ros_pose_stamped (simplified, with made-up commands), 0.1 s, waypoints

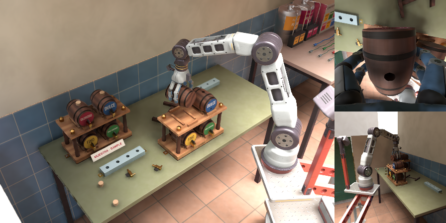R 767 -250 319, 0 0 -100, -68 -73 0, 95, tips 18 -56 148, 18 55 147, -18 55 147, -18 -56 147. Base. Camera 925 1134 1329, -5 -78 -63, -100 6 0
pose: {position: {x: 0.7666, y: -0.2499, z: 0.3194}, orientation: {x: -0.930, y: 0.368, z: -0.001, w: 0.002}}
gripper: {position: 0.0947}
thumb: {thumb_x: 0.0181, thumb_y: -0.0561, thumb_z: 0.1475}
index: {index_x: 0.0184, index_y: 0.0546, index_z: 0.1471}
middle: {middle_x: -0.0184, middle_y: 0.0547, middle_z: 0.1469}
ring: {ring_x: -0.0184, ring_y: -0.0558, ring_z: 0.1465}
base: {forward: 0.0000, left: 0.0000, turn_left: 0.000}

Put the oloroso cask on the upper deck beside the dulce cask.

pose: {position: {x: 0.7517, y: -0.2280, z: 0.2710}, orientation: {x: -0.893, y: 0.451, z: 0.001, w: 0.001}}
gripper: {position: 0.0797}
thumb: {thumb_x: 0.0182, thumb_y: -0.0271, thumb_z: 0.1464}
index: {index_x: 0.0184, index_y: 0.0106, index_z: 0.1411}
middle: {middle_x: -0.0184, middle_y: 0.0097, middle_z: 0.1409}
ring: {ring_x: -0.0184, ring_y: -0.0068, ring_z: 0.1385}
base: {forward: 0.0001, left: 0.0000, turn_left: 0.000}
